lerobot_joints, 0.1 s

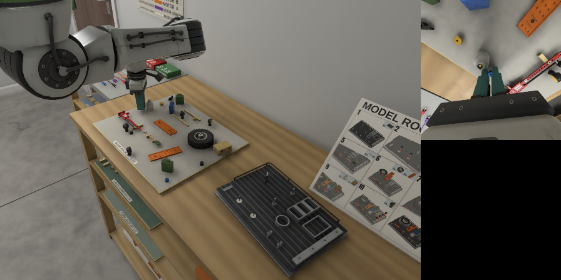R joints -6 83 -113 96 80 -69 -33, 709 393 38, 1 -1 -100, -65 -76 0, 10. Torso joints 468. Base. Camera 213 -541 649, 55 58 -60, 74 -67 3
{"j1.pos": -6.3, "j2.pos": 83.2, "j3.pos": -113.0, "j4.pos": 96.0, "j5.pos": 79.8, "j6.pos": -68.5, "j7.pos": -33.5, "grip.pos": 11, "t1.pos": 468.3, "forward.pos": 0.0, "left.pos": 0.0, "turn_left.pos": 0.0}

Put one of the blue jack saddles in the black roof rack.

{"j1.pos": -4.6, "j2.pos": 86.1, "j3.pos": -110.4, "j4.pos": 99.7, "j5.pos": 82.0, "j6.pos": -71.1, "j7.pos": -32.4, "grip.pos": 0, "t1.pos": 469.8, "forward.pos": 0.1, "left.pos": -0.1, "turn_left.pos": 0.0}
